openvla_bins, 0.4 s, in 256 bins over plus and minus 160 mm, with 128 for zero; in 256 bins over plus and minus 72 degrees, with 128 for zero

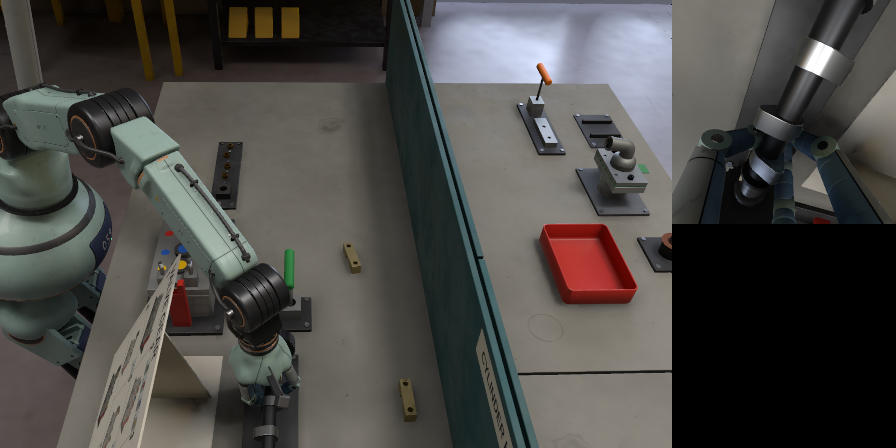R -120 280 1073, -3 71 70, -100 -7 3, 5, tips 0 -20 146, 2 -3 144, -6 4 146. Base. Camera 977, 3 -73 -68

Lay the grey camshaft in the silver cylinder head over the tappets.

129 127 126 128 128 128 23 128 130 127 127 127 127 130 126 127 128 128 128
